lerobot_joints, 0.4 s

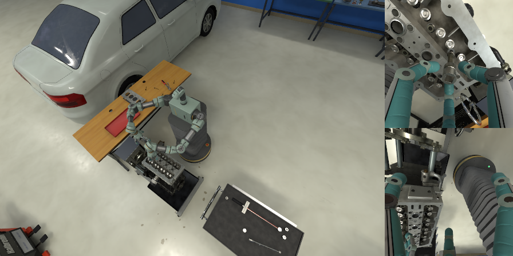R joints 96 42 -85 91 147 -124 -70, 506 -229 1032, -12 8 -99, -96 25 14, 142, tips 0 -82 146, 71 41 147, -71 41 147. L joints 79 3 -60 71 112 -138 -80, 603 0 994, 18 0 -98, 97 -17 17, 37, tips 0 27 147, 23 -13 147, -23 -13 147. Torso joints 362. Base. Camera 748 730 2515, -36 -34 -87, -57 82 -9
{"right_j1.pos": 96.3, "right_j2.pos": 41.9, "right_j3.pos": -84.6, "right_j4.pos": 91.4, "right_j5.pos": 146.9, "right_j6.pos": -124.5, "right_j7.pos": -69.9, "right_grip.pos": 100, "right_thumb_x.pos": 0.0, "right_thumb_y.pos": -81.8, "right_thumb_z.pos": 146.3, "right_index_x.pos": 71.1, "right_index_y.pos": 40.9, "right_index_z.pos": 147.1, "right_middle_x.pos": -71.2, "right_middle_y.pos": 41.2, "right_middle_z.pos": 147.0, "left_j1.pos": 79.0, "left_j2.pos": 3.4, "left_j3.pos": -60.0, "left_j4.pos": 71.2, "left_j5.pos": 111.5, "left_j6.pos": -138.1, "left_j7.pos": -80.4, "left_grip.pos": 26, "left_thumb_x.pos": 0.0, "left_thumb_y.pos": 26.7, "left_thumb_z.pos": 147.2, "left_index_x.pos": 22.8, "left_index_y.pos": -13.2, "left_index_z.pos": 147.2, "left_middle_x.pos": -22.7, "left_middle_y.pos": -12.8, "left_middle_z.pos": 147.1, "t1.pos": 361.6, "forward.pos": 0.0, "left.pos": 0.0, "turn_left.pos": 0.0}

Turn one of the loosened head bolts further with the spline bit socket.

{"right_j1.pos": 96.3, "right_j2.pos": 41.9, "right_j3.pos": -84.6, "right_j4.pos": 91.4, "right_j5.pos": 146.9, "right_j6.pos": -124.5, "right_j7.pos": -69.9, "right_grip.pos": 100, "right_thumb_x.pos": 0.0, "right_thumb_y.pos": -81.8, "right_thumb_z.pos": 146.3, "right_index_x.pos": 70.3, "right_index_y.pos": 40.5, "right_index_z.pos": 147.1, "right_middle_x.pos": -71.2, "right_middle_y.pos": 41.2, "right_middle_z.pos": 147.0, "left_j1.pos": 79.0, "left_j2.pos": 3.4, "left_j3.pos": -60.0, "left_j4.pos": 71.2, "left_j5.pos": 111.5, "left_j6.pos": -138.1, "left_j7.pos": -80.4, "left_grip.pos": 2, "left_thumb_x.pos": 0.0, "left_thumb_y.pos": 15.8, "left_thumb_z.pos": 145.5, "left_index_x.pos": 11.5, "left_index_y.pos": -6.5, "left_index_z.pos": 144.8, "left_middle_x.pos": -11.5, "left_middle_y.pos": -6.5, "left_middle_z.pos": 144.7, "t1.pos": 361.6, "forward.pos": 0.0, "left.pos": 0.1, "turn_left.pos": 0.0}
